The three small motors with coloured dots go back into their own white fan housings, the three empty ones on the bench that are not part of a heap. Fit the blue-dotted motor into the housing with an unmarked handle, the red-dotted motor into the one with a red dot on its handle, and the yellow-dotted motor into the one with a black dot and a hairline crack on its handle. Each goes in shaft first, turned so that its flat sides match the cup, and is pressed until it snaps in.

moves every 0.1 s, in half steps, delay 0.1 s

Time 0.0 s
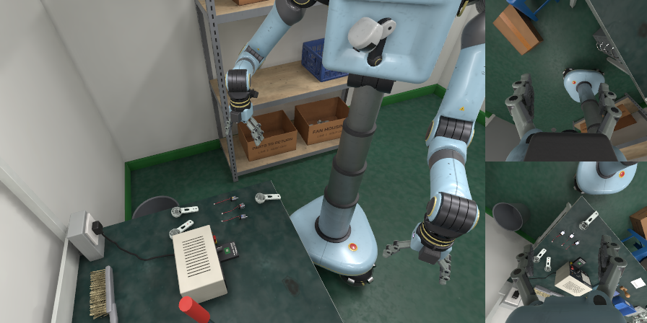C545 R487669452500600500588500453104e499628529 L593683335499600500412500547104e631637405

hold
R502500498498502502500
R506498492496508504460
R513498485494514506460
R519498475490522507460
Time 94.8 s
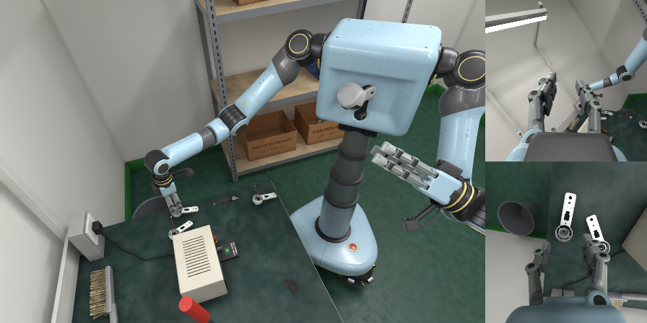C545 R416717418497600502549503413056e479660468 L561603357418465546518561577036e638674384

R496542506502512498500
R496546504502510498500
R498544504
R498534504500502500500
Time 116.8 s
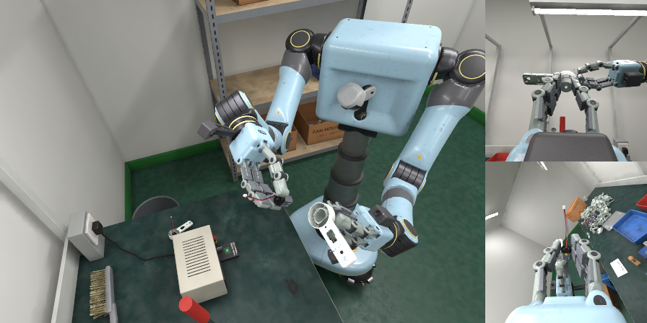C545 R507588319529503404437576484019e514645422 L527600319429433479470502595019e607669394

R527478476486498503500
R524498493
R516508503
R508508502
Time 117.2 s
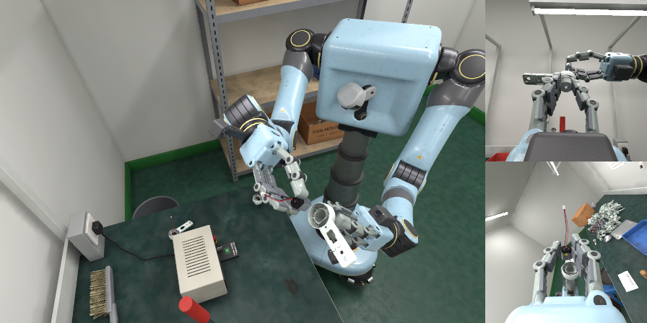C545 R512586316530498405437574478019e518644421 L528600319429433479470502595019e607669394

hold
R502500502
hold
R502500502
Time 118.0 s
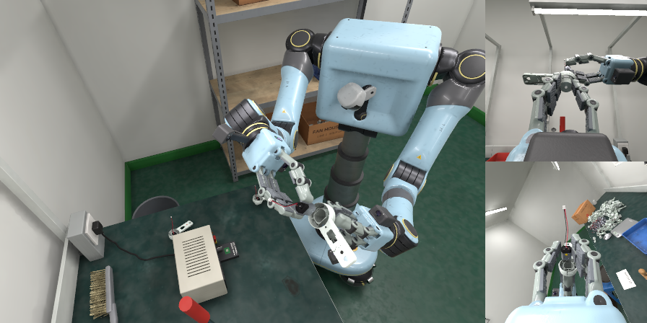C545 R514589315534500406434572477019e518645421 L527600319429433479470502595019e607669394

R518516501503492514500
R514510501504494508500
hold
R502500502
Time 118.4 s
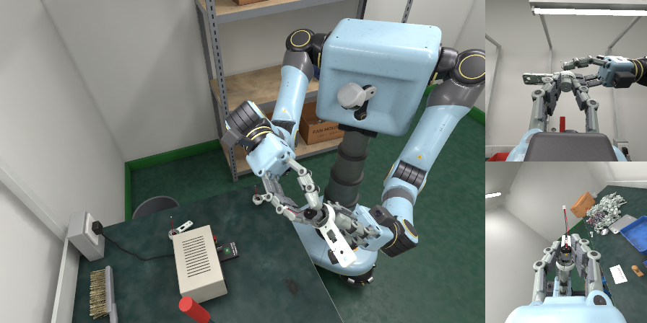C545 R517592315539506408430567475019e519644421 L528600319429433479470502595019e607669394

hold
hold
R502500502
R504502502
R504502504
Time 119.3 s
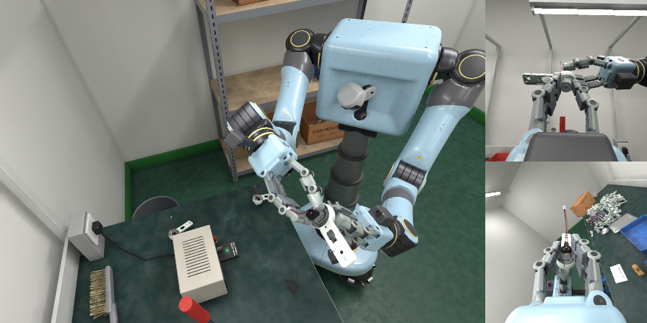C545 R518593315539506408430567475019e520645421 L528600319429433479470502595019e607669394

R504498500
R502498500498502496500
R500500502497506490500
R500500504497508488500
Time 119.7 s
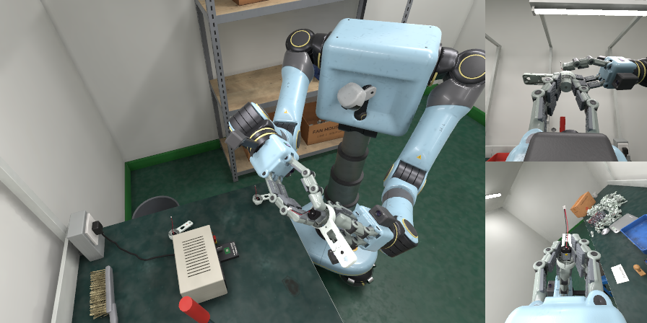C545 R518593315538505407431568476019e520645421 L528600319429433479470502595019e607669394

R500502504497508488500
R500500504495510488500
R500502504495508488500
hold
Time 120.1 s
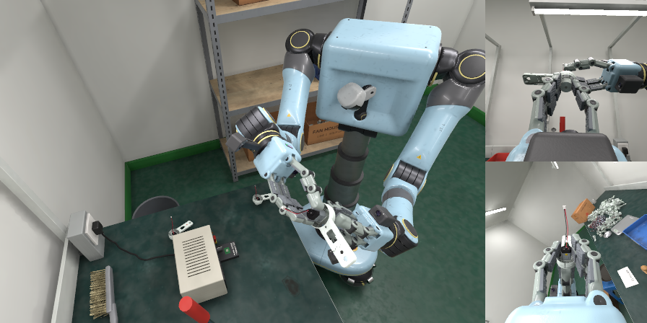C545 R518594316531498405437574478019e525651422 L528600319429433479470502595019e607669394

R500500502
hold
hold
R500498502500502500510
R500498502500502500504
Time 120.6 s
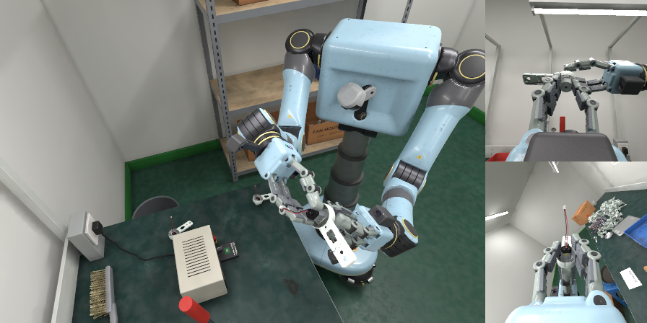C545 R518594316530497405437575478019e525651423 L528600319429433479470502595019e607669394

hold
hold
hold
hold
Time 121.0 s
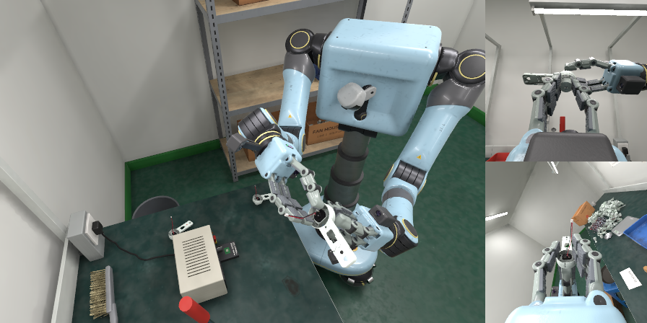C545 R518594316530497405437575478024e525651423 L528600319429433479470502595019e607669394

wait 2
R500496500
R500492500
R504486500
R510482499
R512484499500502500500
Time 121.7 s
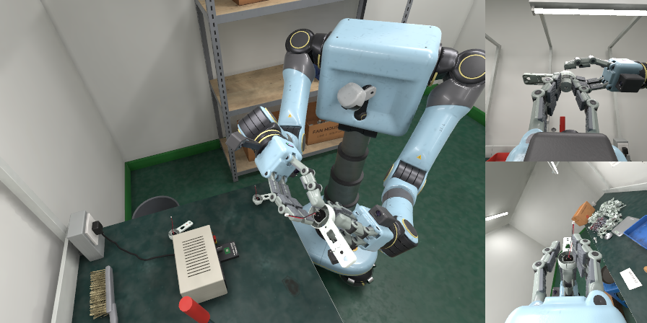C545 R518592316530497405437575478024e525649422 L527600319429433479470502595019e607669394

R510490501
R506494502
R504498502 L498498500
R506500502 L496496500
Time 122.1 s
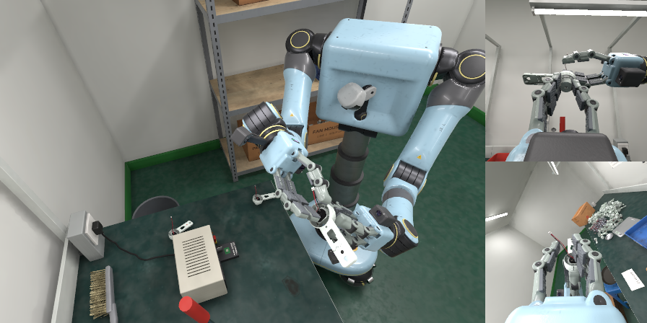C545 R520590316529497404437575479024e526649421 L528600319429433479470502595019e607669394

R506502502
R506504502 L496496500
R508506502 L494494500
R510508503 L494492500
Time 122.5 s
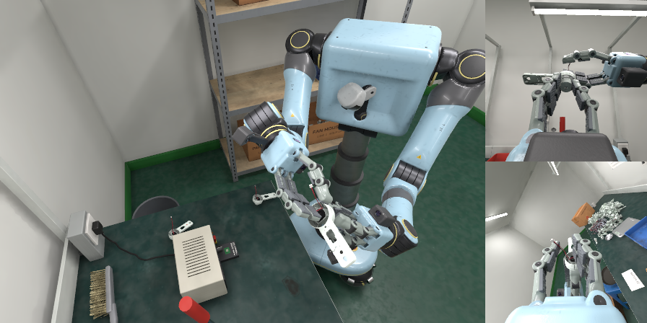C545 R520590316528497404436574479024e527649421 L527600319429433479470502595019e607669393

R512508503 L492490500
R514510503 L490488499
R514512503 L488486497
R514512503
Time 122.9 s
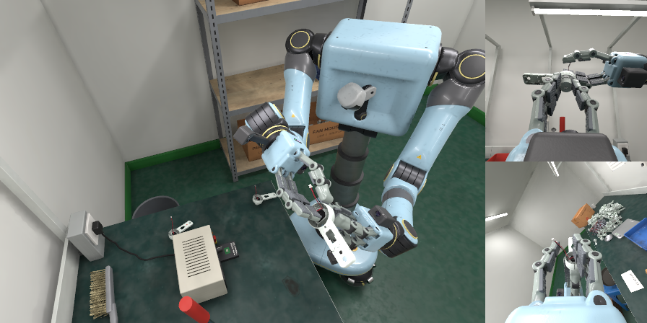C545 R521590316528496404436573479025e528650421 L527600319429433479470502595019e607669393

R516512503 L488484497
hold
hold
hold
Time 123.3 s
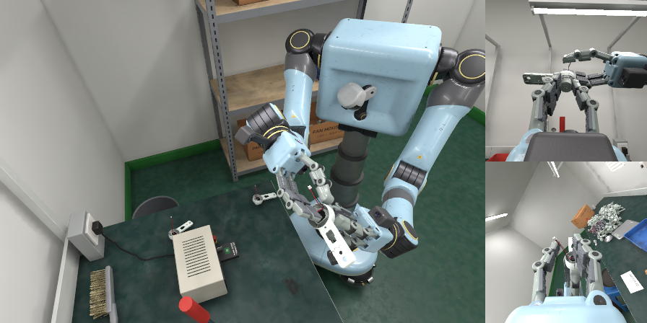C545 R521591316527496404435573478025e529651421 L527600319429433480470503595019e607669393

R510506501
R502500500
R490490497
R480480499504496496500 L494488504500500498500
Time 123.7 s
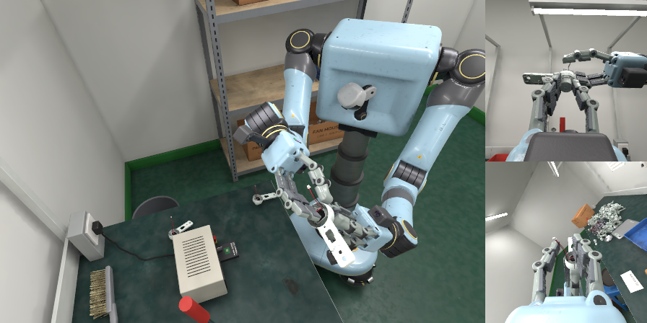C545 R520590316528497404436574479024e528650421 L527600318429433479470503595019e607668393

R477468523508488498500 L511494523494508496500
R479464551512480503500 L530498542488516493500
R498476578514474505500 L543496559482522491500
R519494595516470507532 L548496567481526489500
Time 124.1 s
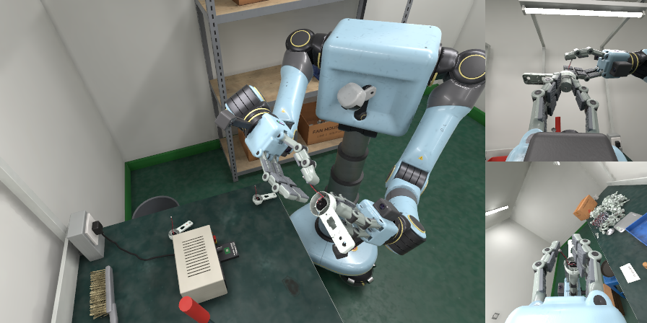C545 R516583325540504409438575476024e515644422 L531598326424436491479511597019e611671393

R532506602518468509500 L550496571479526487500
R536510604518468509500 L550496571479528487500
R542514601516468509500 L550496571479528489500
R549520597516466509500 L548496569479528489500
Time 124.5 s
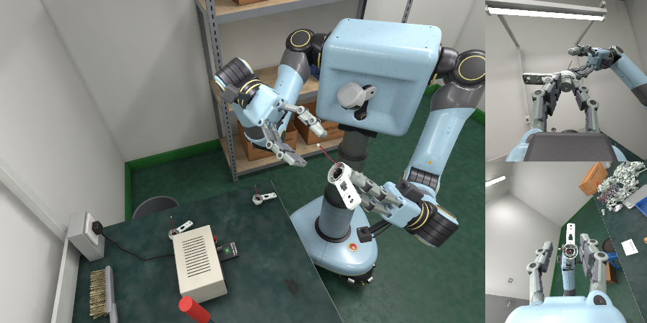C545 R522585345557516419439575472055e509645425 L540598339419443512497524597019e618674392

R555522591516466509500 L546496567479528489500
R556522581514470509500 L543496562481526489500
R545518561512476509500 L533496548486520493500
R530512540508484506500 L522498531490512495500
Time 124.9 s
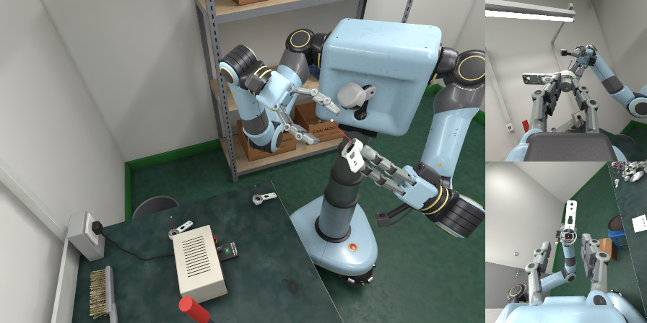C545 R534590364572528437441574467056e507647427 L550597353419454535518537591019e626674388

R513506519504492502500 L511498517494506498500
R504502506502496500500
hold
hold
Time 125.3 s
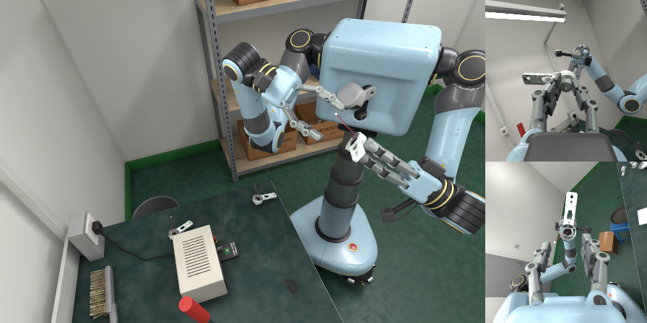C545 R536590367574530440442574466056e508647427 L551597355419455539521539589019e627674387

R508504494
R517508485498502498500
R526514473
R532516470498502498500
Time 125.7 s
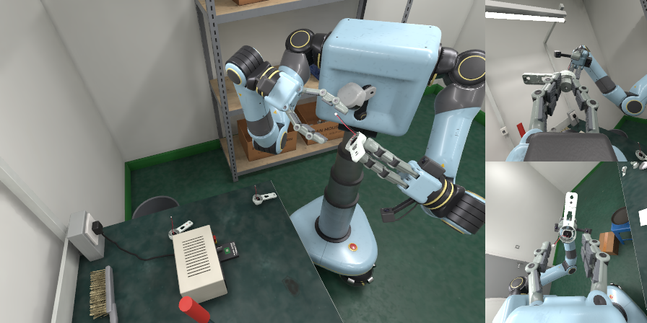C545 R538592364574529439442574465056e510648426 L551597355419455539521539589019e627674387

R534516470
R531512476
R521508483
R511504491
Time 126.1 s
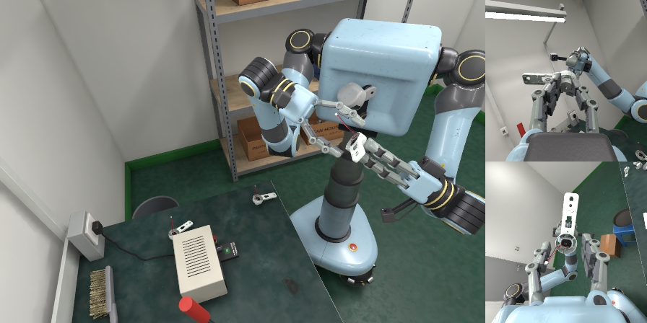C545 R545595358574528439443574465056e521650423 L551597355419455539521539589019e627674387

R504500498
hold
hold
R500500500500500500477
hold
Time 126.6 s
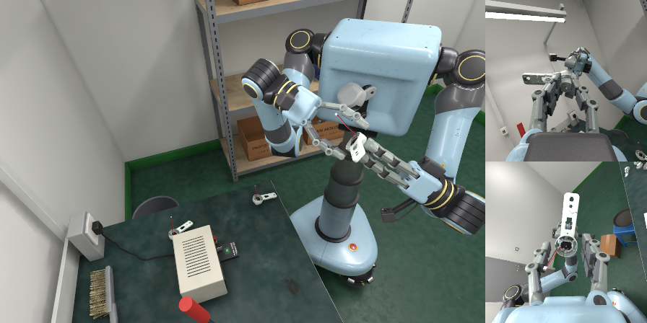C545 R546595357574528439443574466056e523651423 L551597355419455539521539589019e627674387

hold
hold
hold
hold
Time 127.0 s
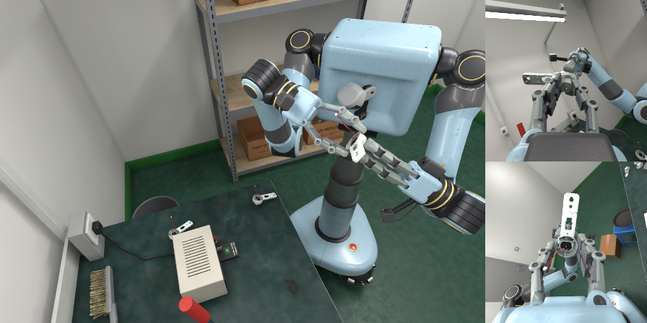C545 R546596357574528439443574465039e523651423 L551597355419456539521539589019e627674387

hold
R500498502500500500490
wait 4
L502500500500500500517
hold
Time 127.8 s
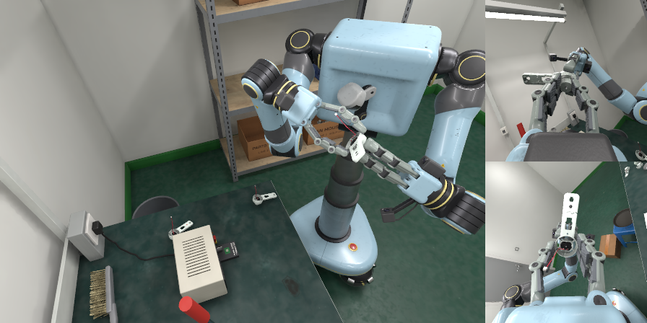C545 R546595357574528439443574465039e523650423 L551597355419455539521539589019e627674387

hold
L500500502
hold
hold
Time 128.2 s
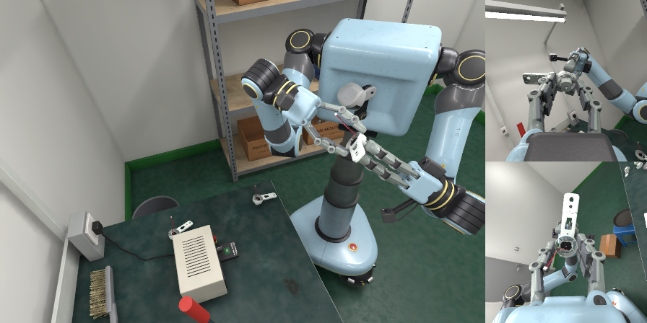C545 R546595357574528439443574466039e523650423 L551597355419455539521539589036e627674387

L504500498
L512504495
R498498502 L523510491
R494496506 L531516488
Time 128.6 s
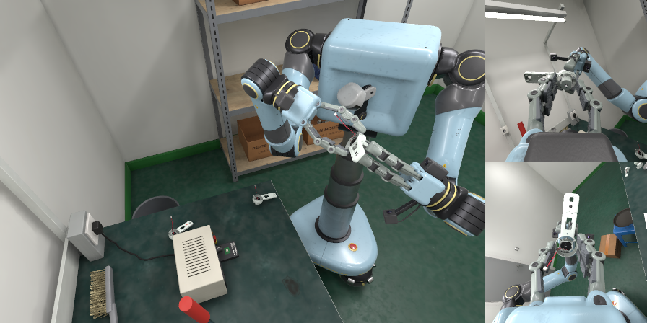C545 R546595357574528439443574466039e522650423 L554599354419456539521539590036e630674386

R485496509502502498500 L531516486
R475500513506504494500 L525512489
R467510516514508493500 L514508495
R465522518521514489500
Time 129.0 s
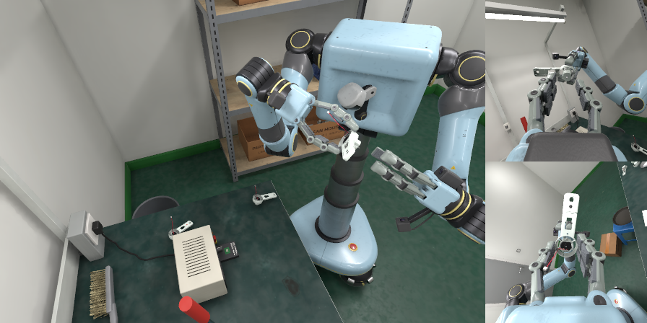C545 R541596360572530438444578472039e517651425 L559602352419456539521539589036e636675385

R465530518525518485500
R465534518527518483500 L500498500
R463536516529518486500
R463536516527518485500
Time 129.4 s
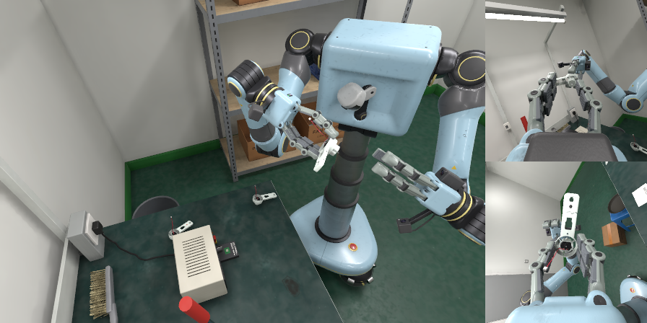C545 R532603363567534434451587496039e511656431 L559602351419456539521539589036e636675385

R465536518527520483500
R465536518527520483500
R465536516527520485500
R463536516527520485500
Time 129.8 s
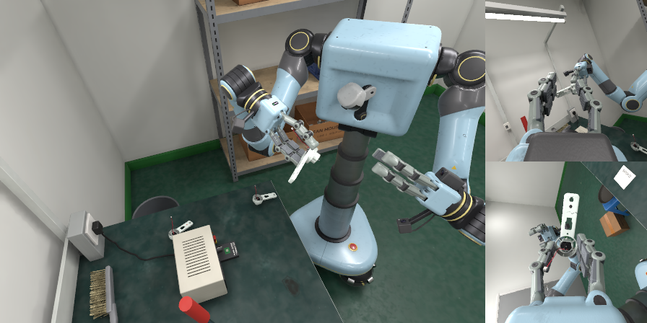C545 R525610366562539432462591518039e506659436 L559602351419456539521539589036e636675385

R463536518525520483500
R465536518525522483500
R465536518525522485500
R465536516525522485500
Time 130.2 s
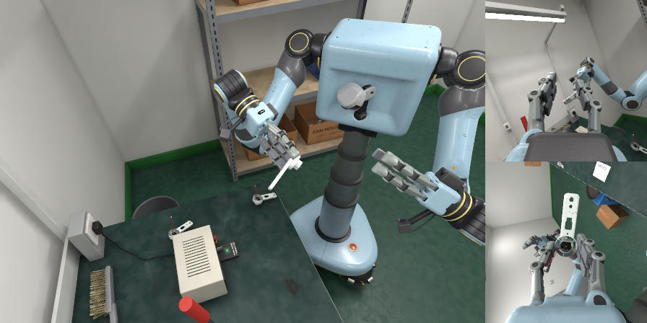C545 R517619370556546431478589541039e500663443 L559602351419456539521539589036e636675385

R463536518525522483500
R463536518525522483500
R463536518525522485500
R463536518523524485500
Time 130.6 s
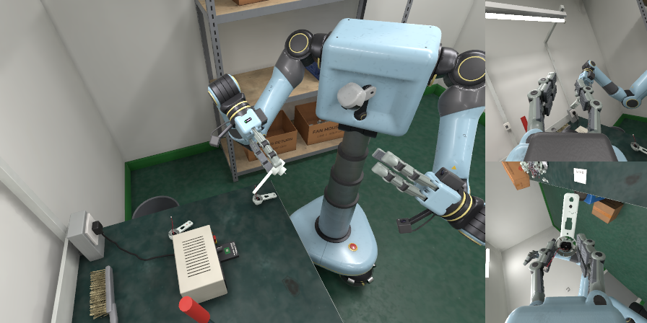C545 R509627374551552431497581559039e494665451 L559602351419456539521539589036e636675385

R463536518523524485500
R463536518523524485500
R463536518523526485500
R465536518523526485500
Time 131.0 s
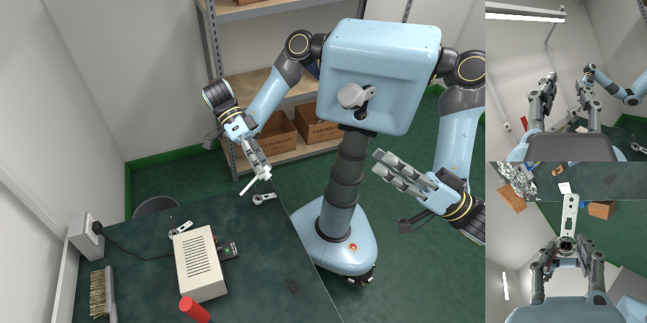C545 R499636378543559432521566572039e489667461 L559602351419456539521539589036e636675385

R465536518521526487500
R463536518521526487500
R463536518521526485500
R463538518523526485500
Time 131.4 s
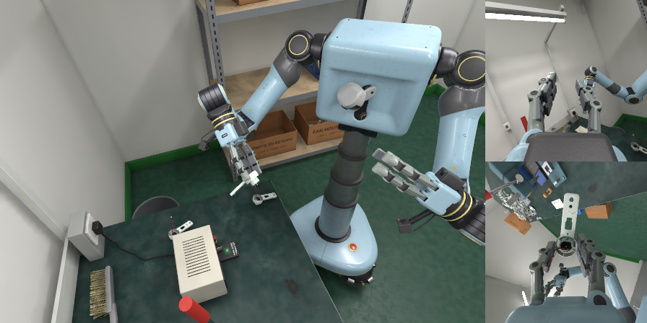C545 R492643381538565434539553575039e486667467 L559602351419456539521539589036e636675385

R463538518521528487500
R463536520521528487500
R471528516517522491500
R486512507
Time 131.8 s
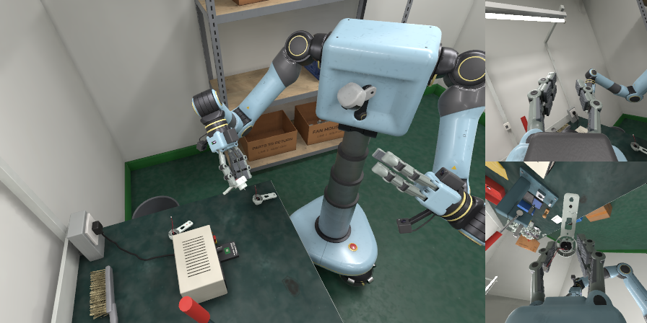C545 R484651385532572438559536572039e483668473 L559602351419456539521539589036e636675385

hold
R502498500500500500500
hold
R492508506504506496500
